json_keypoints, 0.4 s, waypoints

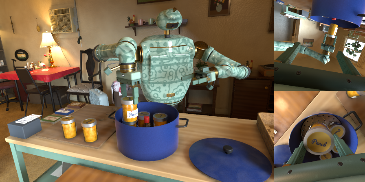R 592 -346 1022, 0 1 -100, -89 -45 0, 69. L 461 -18 1043, 9 -98 -17, 100 9 1, 96. Base. Camera 1352 -452 1282, -94 17 -28, 19 98 -5
{"right": {"points": [591.7, -347.2, 1142.0, 631.6, -326.0, 1022.2, 552.1, -366.6, 1021.9]}, "left": {"points": [450.8, 99.9, 1063.3, 519.0, -13.0, 1044.1, 403.3, -23.0, 1042.8]}, "base": [0.0, 0.0, 0.000]}

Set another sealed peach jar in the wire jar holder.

{"right": {"points": [592.6, -346.4, 1066.1, 627.4, -327.7, 946.2, 557.6, -363.4, 946.0]}, "left": {"points": [450.4, 100.2, 1063.4, 518.6, -12.8, 1044.5, 402.9, -22.7, 1042.9]}}
